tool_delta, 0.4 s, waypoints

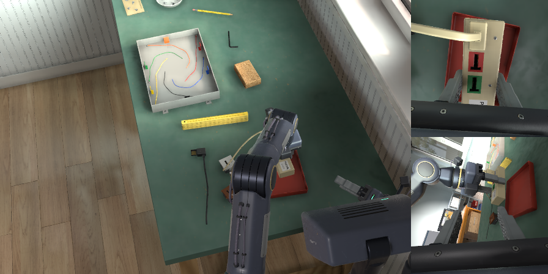R 303 1349 840, -75 12 65, 38 89 27, 55. L 147 1438 998, 3 99 16, 97 -7 23, 47. Camera 1533, -5 80 60, 100 6 0

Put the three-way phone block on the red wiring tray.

R500500500501500500500 L488505543506499513491
